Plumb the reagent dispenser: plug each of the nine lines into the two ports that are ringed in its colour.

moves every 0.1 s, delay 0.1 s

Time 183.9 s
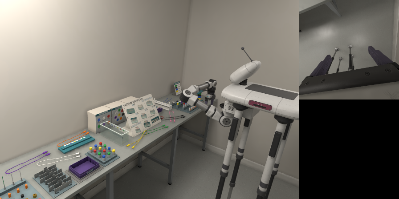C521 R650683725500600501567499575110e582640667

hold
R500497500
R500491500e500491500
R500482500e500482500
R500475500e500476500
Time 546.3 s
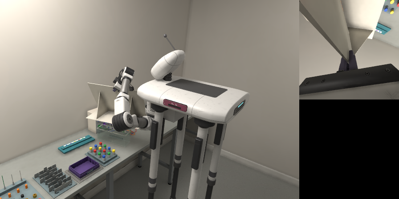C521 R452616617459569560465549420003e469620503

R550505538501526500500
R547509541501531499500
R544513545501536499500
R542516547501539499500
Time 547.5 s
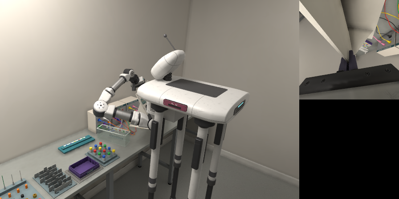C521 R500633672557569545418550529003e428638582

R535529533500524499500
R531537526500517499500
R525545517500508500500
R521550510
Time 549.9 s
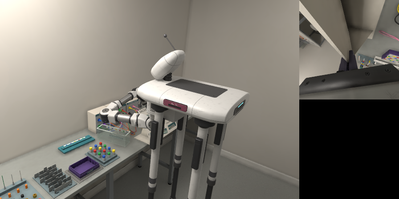C521 R520677690570567525432552551003e432663603

R500499500
hold
hold
hold
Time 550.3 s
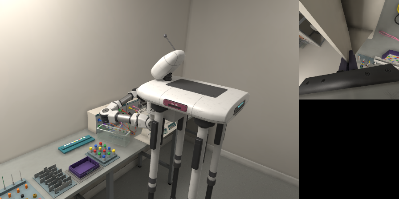C521 R520677690570567525432552551003e432663603

hold
hold
R496500503
R492500506
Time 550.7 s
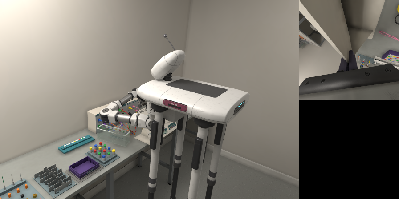C521 R520677690570567525432552551003e432663603

R487500511499500500500
R482500516
R478501520
R476501521
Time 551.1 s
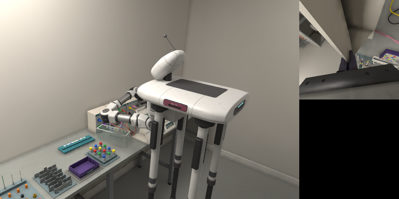C521 R512677696570567524432553551003e432663604

R476501521
R475502521
R475502521
R475503522
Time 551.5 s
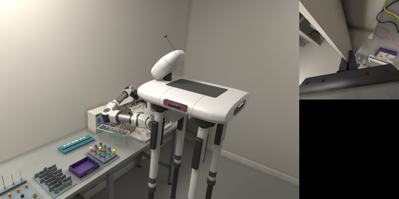C521 R502677703571566524433554551003e434664607

R475503522500499502500
R475503521
R478503519
R481504517
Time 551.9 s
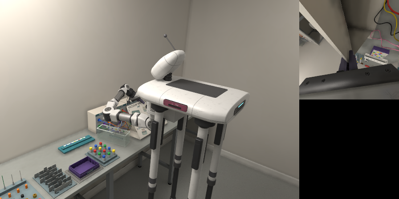C521 R492676711571566524433554551003e435663612

R484504514
R486504512
R487504511
R487504511
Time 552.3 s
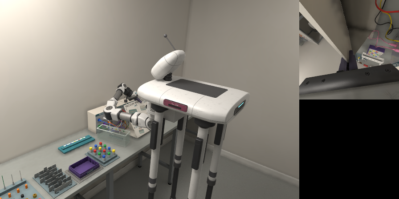C521 R487676715572566524433555550003e437662615

R487504511
R487504511
R488504510500500503500
R489504510
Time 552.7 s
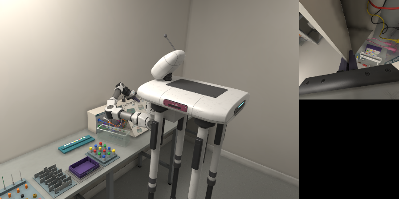C521 R482676719571566524433554551003e438661618

R492505507501500504500
R495505504502500504500
R498504502502500504500
R499504501501500504500
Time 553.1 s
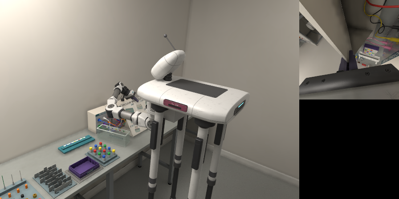C521 R480677720570567525432551552003e439660619

hold
R499503500
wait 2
R499502500500499501526
R500500500500499500500
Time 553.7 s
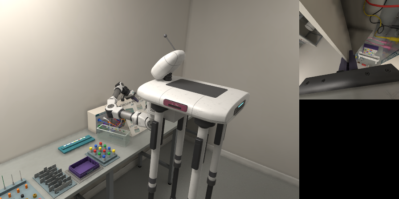C521 R480677720569568526431550552003e439660618

R498496501
R496490503
R494481506
R491474509
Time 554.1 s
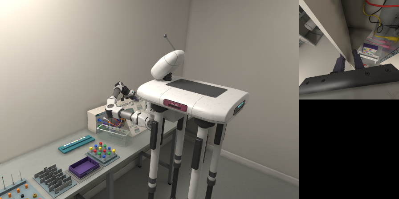C521 R479674721569568526431550552029e439658619

R489469510
R489466510
R492463508
R496460504
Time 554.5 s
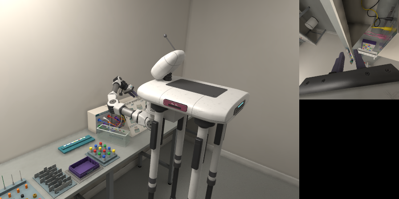C521 R474661725569568526431550552029e443649625

R502455498
R508452493
R511452491
R512456490
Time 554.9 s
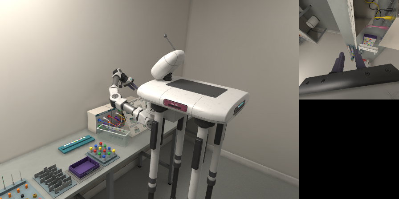C521 R476642723569568526431550552029e446638626

R510467492
R507478495
R503489498
hold
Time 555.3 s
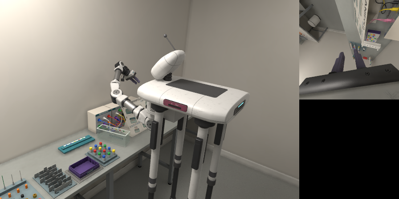C521 R480630721569568526431550552029e447632626

hold
hold
hold
hold
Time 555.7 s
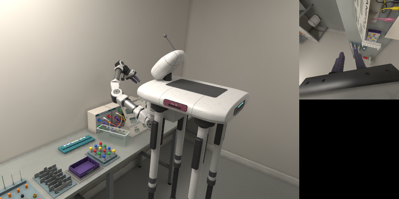C521 R480629720569568526431550552029e447632626

hold
hold
hold
hold
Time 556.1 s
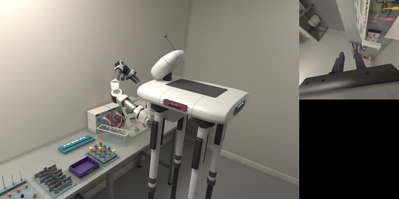C521 R480629720569568526431550552029e447632626

done
